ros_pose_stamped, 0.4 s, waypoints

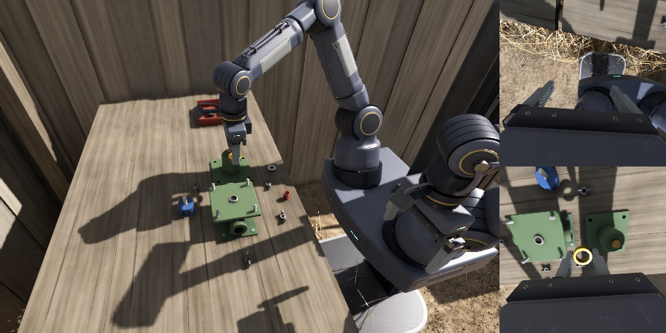R 466 -173 127, 0 0 -100, -9 -100 0, 35. L 220 220 173, 0 0 -100, 0 -100 0, 110. Base. Camera 607 440 641, -22 -72 -66, -96 29 0
right_pose: {position: {x: 0.4655, y: -0.1725, z: 0.1267}, orientation: {x: 0.999, y: -0.047, z: 0.001, w: 0.002}}
right_gripper: {position: 0.0348}
left_pose: {position: {x: 0.2198, y: 0.2200, z: 0.1730}, orientation: {x: -1.000, y: 0.000, z: 0.001, w: 0.001}}
left_gripper: {position: 0.1100}
base: {forward: 0.0000, left: 0.0000, turn_left: 0.000}

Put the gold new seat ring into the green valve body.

right_pose: {position: {x: 0.4928, y: -0.0825, z: 0.1082}, orientation: {x: 0.999, y: -0.047, z: 0.003, w: -0.001}}
right_gripper: {position: 0.0199}
left_pose: {position: {x: 0.2200, y: 0.2201, z: 0.1729}, orientation: {x: -1.000, y: 0.000, z: 0.001, w: 0.001}}
